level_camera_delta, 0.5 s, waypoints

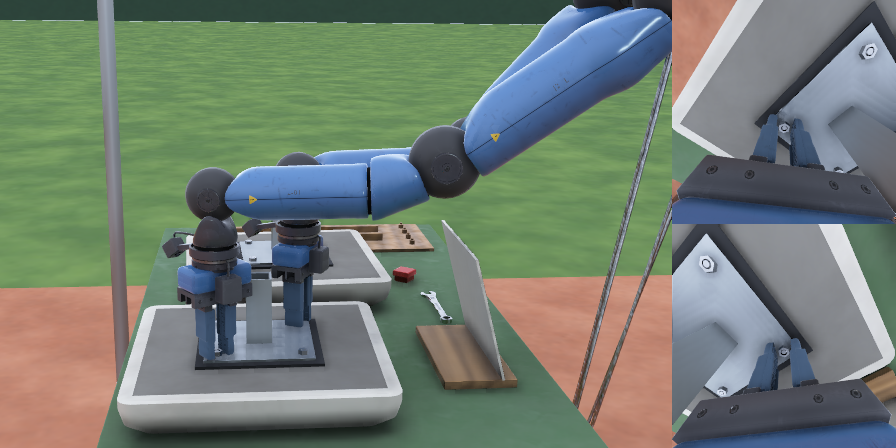R -54 499 1366, 0 100 0, 36 0 93, 21. L -166 499 1230, 0 100 0, 78 0 63, 21. Base. Camera 587, 0 25 97, 100 -1 0

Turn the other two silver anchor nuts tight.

R500500500500507500479 L501499499500506500479 B500500500
